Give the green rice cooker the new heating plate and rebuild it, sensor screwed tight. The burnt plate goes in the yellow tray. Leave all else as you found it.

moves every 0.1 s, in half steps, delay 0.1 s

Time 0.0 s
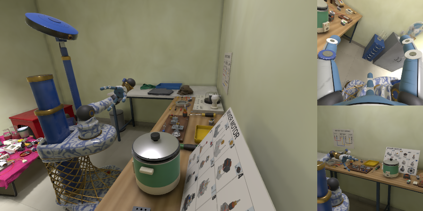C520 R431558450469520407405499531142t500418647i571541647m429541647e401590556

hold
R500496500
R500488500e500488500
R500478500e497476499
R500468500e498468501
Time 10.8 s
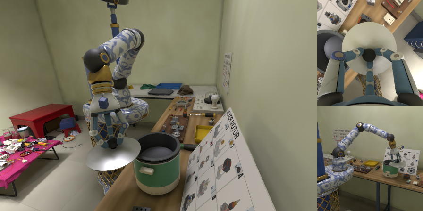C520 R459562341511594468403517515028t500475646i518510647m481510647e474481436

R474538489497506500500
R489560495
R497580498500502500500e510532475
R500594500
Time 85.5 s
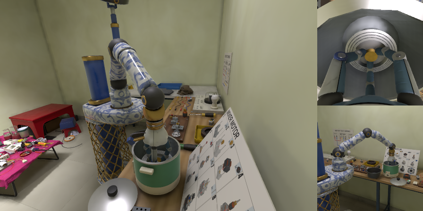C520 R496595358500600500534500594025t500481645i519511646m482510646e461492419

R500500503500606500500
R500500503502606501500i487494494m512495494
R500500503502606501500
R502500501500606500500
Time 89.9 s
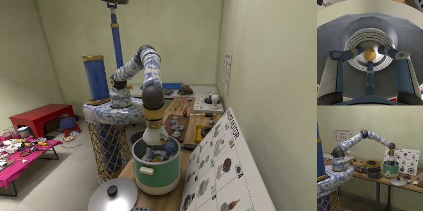C520 R496595358499600500402499479043t500470646i526515646m474515647e488499432

R500498500501398498500
R500498500500396497500
R499500502498398499500
R499500502500398500500
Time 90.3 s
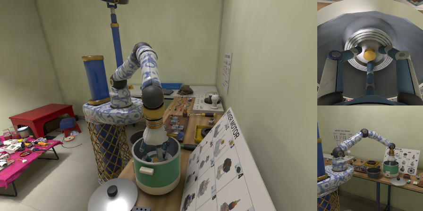C520 R496594358500600499444500417045t500470646i526516647m474515647e483495430

R500500500500396500500
R501498498500396500500
R500498500500398500500e481494492
R500500500501398498500
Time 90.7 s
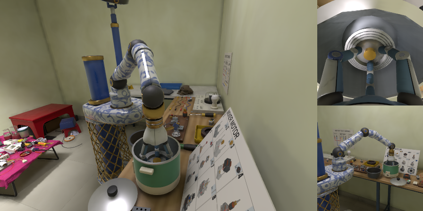C520 R496594358500600499518499402045t500470646i527516647m474515647e478493428

R500500500501398498500
R500498500500398500500
R500500500500398500500
R500500500500398500500
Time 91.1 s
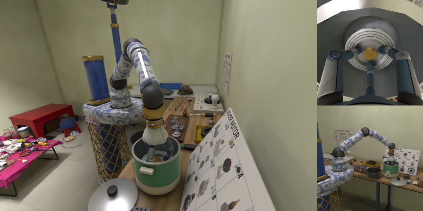C520 R496594358500600500582500442045t500470646i527516647m474515647e473492425

R500500500500398500500
R499500502500398500500
R500500500501396498500
R500500500501404498500
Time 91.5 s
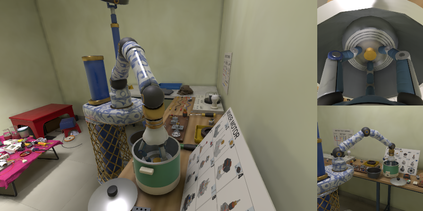C520 R496595358500600500599500515045t500470646i527516647m474515647e467491423

R500500500500440500500
hold
hold
R500498500500500500500
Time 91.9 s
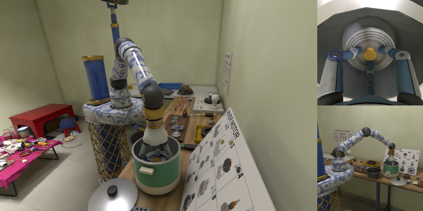C520 R496595358500600500591500541045t500470646i527516647m474515647e465491422

hold
hold
R499502502500504500500t500502501i497498500m502499500
R499504502500508500500t500507501i492495500m507496500
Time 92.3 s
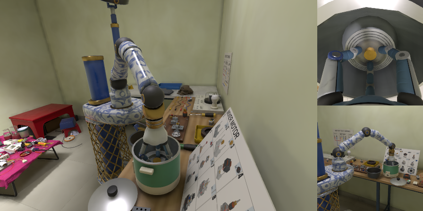C520 R496595358500600500592500540044t500470646i526515647m474515647e465491422

R500502500500510500500t500511500i489493500m510494500
R498500499500512500500t500513500i489494500m510494500
R500500500500524500500t500504499i496498498m503498499
R500500500500544500500t500504497i492496495m506496496
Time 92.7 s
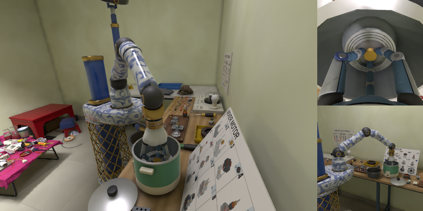C520 R496595358500600500596500529027t500479648i519511648m481511648e466491422

R500500500500572500500t500507495i489494493m509494494e525502510
R500500500500594500500
R500498500500604500500i489494494
R500498500500608500500t500508497i487493494m510494495
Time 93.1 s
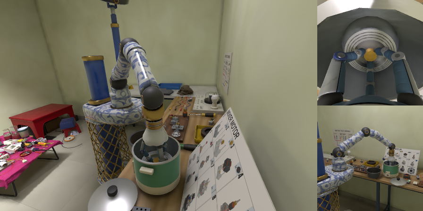C520 R496595358500600500597500476026t500479646i519510646m482510646e470491424

R500498500499608502500t500509496i486493493m511494494
R500498500500608500500
R500498500500608500500
R501496498500608500500
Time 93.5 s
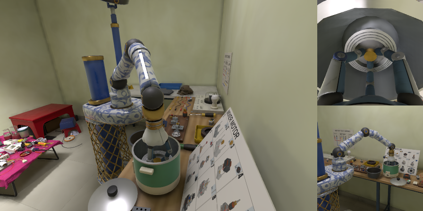C520 R496596358500600500540500408025t500479646i519510646m483510645e477493427

R501496498500608500500
R500498500500608500500
R500498500499608502500
R501498498499608502500
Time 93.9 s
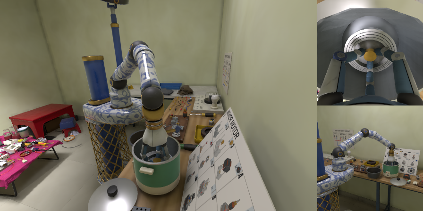C520 R496596358500600500461500408026t500479646i518510646m482510645e482495429

R501498498500608500500
R498498499500608500500e528516512
R498498499499608502500
R500498500499608502500
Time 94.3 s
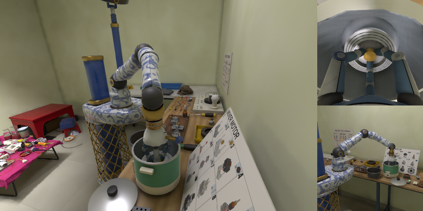C520 R496596358500600500406500465026t500479646i518510646m481510646e488499432

R500498500500608500500
R498498499500608500500
R498498499500608503500
R498498499500608503500i488492494m513494495
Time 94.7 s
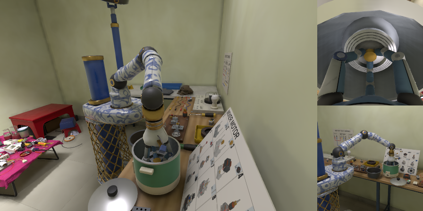C520 R496596358500600500410500543026t500479646i518511646m481510646e492502433

R498498499500608500500
R498498499500600500500e517520510
R500498500500562500500
R500498500499522502500
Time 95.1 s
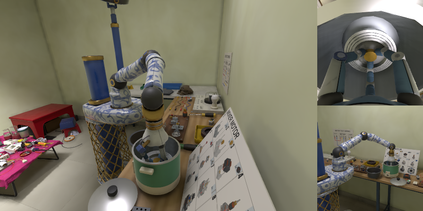C520 R496596358500600500456500590025t500480645i518511646m482511646e495506435

R498498499500504500500
hold
hold
R500496500500496503500t500506498i490494495m509495495
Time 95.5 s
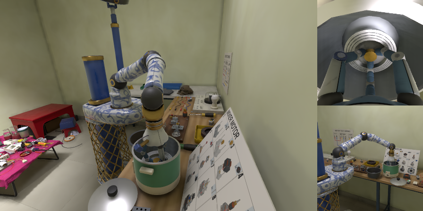C520 R496596358501600500458500591025t500480645i518510646m482511646e495506435

R500496500499490502500t500502500i496498499m503498499
R498496499500474500500t500499500i501500500m499500500
R498496499501456498500i501500500m499501500
R500496500500428500500t500498499i502500499
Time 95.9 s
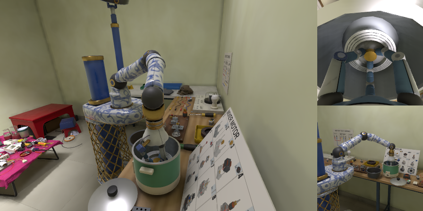C520 R496595358500600500442500581029t500478646i520512647m479511647e494505434

R499496502500406500500t500497499i502500499m500502499
R499498502500394500500t500494500i506503499m497503499
R500498500500392500500t500494501i506503500m494504500
R500498500500392500500t500495501m495503500
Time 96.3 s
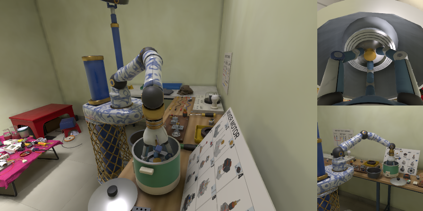C520 R496595358500600500402500519039t500473646i524514646m477514646e490500433

R499498502501392498500t500497501m497501501e483486493
R500500500501390498500
R500500500500390500500
R500500500498392499500
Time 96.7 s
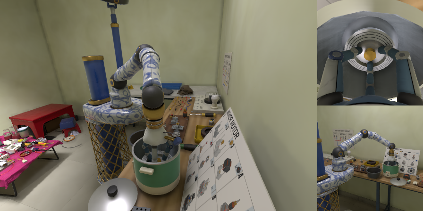C520 R496595358499600500419500442044t500470646i526515646m474515647e486497431

R500500500501392498500
R500498500500390500500
R498500499500392500500
R499500502501392498500
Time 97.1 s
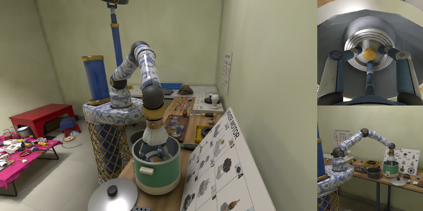C520 R496595358500600500487500401044t500470646i526515646m474515647e481494429

R500498500501392498500
R500500500500392500500
R500500500500392500500
R500500500501392498500
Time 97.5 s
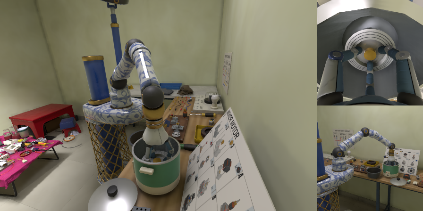C520 R496595358500600500563500422044t500470646i526515646m474515647e475492426

R500498500501392498500e480496491
R500498500500392500500
R500500500500392500500
R498500499500390500500
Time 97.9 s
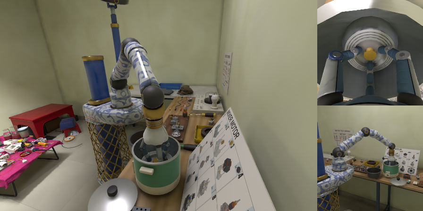C520 R496595358500600500600500493044t500470646i526515646m474515647e470491424

R500500500500400500500
R502500501500438500500
R500500500501478498500
hold
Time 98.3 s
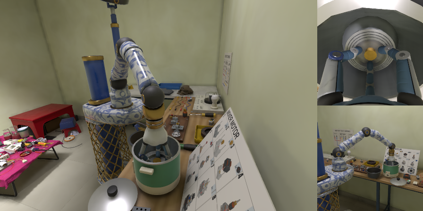C520 R496595358500600500592500540044t500470646i526515646m474515647e466491422

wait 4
Rm499501499
hold
hold
R499502502500504500500t500505500i496498500m505498500
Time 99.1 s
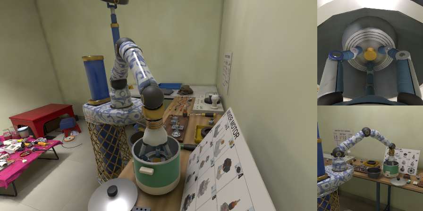C520 R496595358500600500592499540044t500470646i526515646m474515646e466491422

R500504503500508500500t500511500i491495500m509495501
R502504501500508500500t500512500i490495501
R500500500499512502500t500510500i490495500m510494500
R500500500500526500500t500501498i499499498m502499498
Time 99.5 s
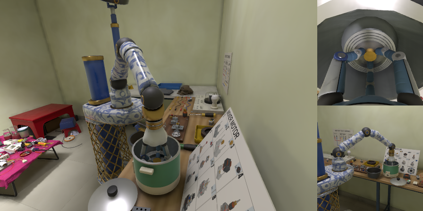C520 R496595358500600500594500533027t500479648i519511648m481512648e467491422

R502500501500542500500t500504496i494496495m506496495
R500500500500570500500t500509494i489494492m511493492
R500498500500594500500t500509496i489496494m510493494
R500496500500606500500
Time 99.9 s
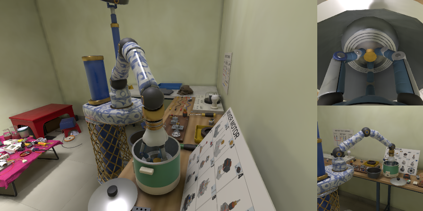C520 R496596358500600500599500484026t500479645i519509645m482511645e470492424

R500496500499608502500
R500496500499608502500i490497496
R500496500500608500500
R500496500500608500500
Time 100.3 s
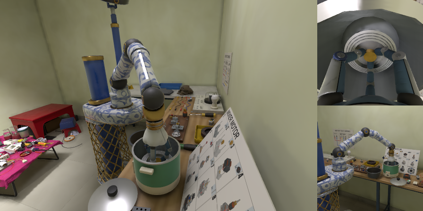C520 R496596358500600500557500418026t500479645i519510645m482511645e476493426

R500496500500608500500i489497496m509492496
R500498500499608502500e531512515
R498498499499608502500
R500498500500608500500
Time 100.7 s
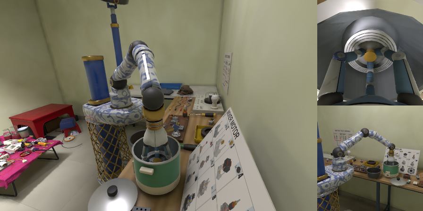C520 R496596358500600500479500402026t500479646i518510645m482511646e482495429

R498498499500608500500
R498498499500608500500
R500498500499608502500
R499498502500608500500
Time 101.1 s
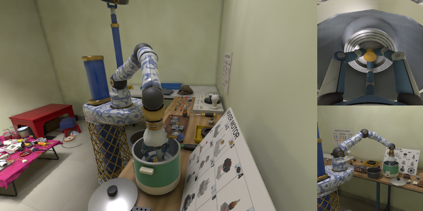C520 R496596358500600500415500448025t500479646i518510645m482511646e486498431

R499498502500608500500
R500498500500608500500e526520511
R500498500500608500500
R500500500500608500500
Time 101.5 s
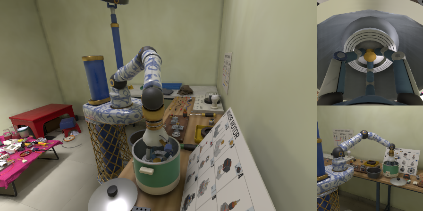C520 R496596358500600500403500526026t500479646i518510645m482511646e491502433

R500500500502608501500m509491494
R500500500502608501500t500506498i492498497m506492496
R500500500499602502500t500505498i493499497m505493496
R500500500499564502500t500506498i491498497m507493496
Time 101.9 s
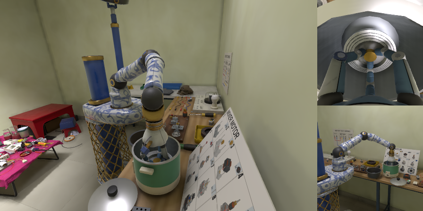C520 R496596358500600500443500582026t500479646i518510645m481511646e494505434

Rt500507497i490497495m509492495
R500500500500504500500t500506498i491497496m507493496
Rt500507497i490496495m509492495
Ri489496495
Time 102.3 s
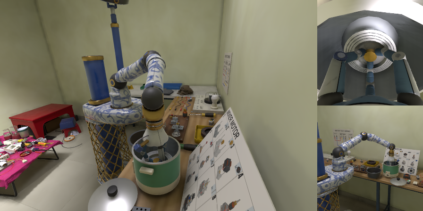C520 R496596358500600500459500591026t500480645i518510645m481511646e495506435

Rt500505497i492497496m507494496
R502498501500496500500t500502499i497499499m502498499
R502498501500490500500t500499500i501500500m499500500
R500496500500474500500t500499500i501501500m499501500
R500496500500456500500t500498500i502501500m498501500
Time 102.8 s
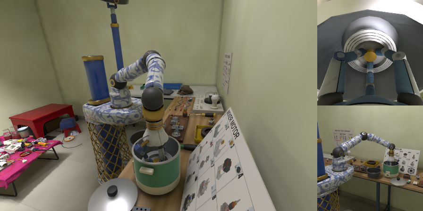C520 R496596358500600500454500589028t500478646i519511646m480511646e494505435

R500496500500430500500t500498500i502501500m498501500e492492497
R500498500500406500500t500494500i505502500m495503500
R500498500500394500500t500494501i505503501
R499498502500390500500t500495501m496502501
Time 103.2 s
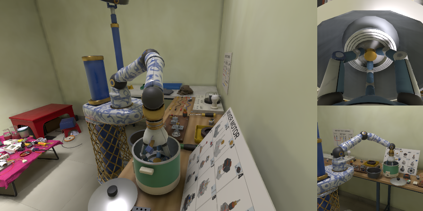C520 R496595358500600500413500549037t500474646i523513646m477513646e492502434

R497496500500390500500
R500498500500392500500i502501500
R500500500501392498500t500499500m499502501
R500500500501390498500i501500500m499501500e481488492
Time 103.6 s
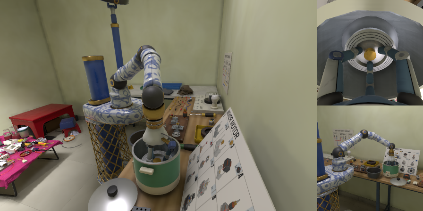C520 R496595358500600500405500469043t500470647i525515646m474514647e487498432

R498498499500392500500
R500500500500392500500i502500501
R500500500501390498500
R500500500501390498500
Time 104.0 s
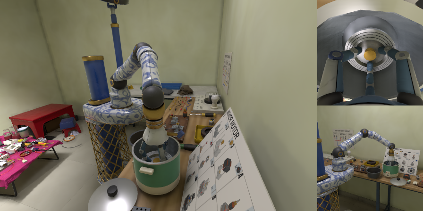C520 R496595358500600500457500410044t500470647i526515647m474515646e482495430

R500500500500390500500
R500500500500392500500
R500500500500392500500
R500500500501390498500
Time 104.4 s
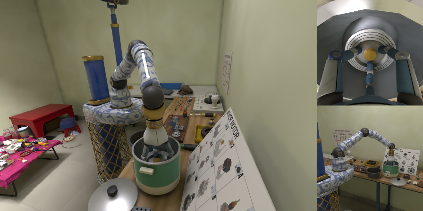C520 R496595358500600500536500407044t500470647i526515647m474514646e477493427

R500500500501390498500
R500500500500392500500
R500500500500392500500
R500500500501392498500i500501499e481498489
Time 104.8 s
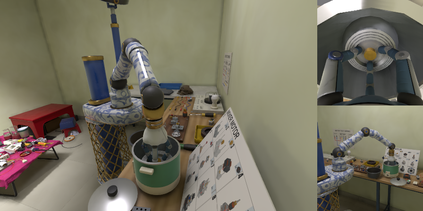C520 R496595358500600500589500454044t500470647i526515647m474514646e472491425

R500500500501392498500
R502500501500398500500
R500500500500436500500
Ri501500501
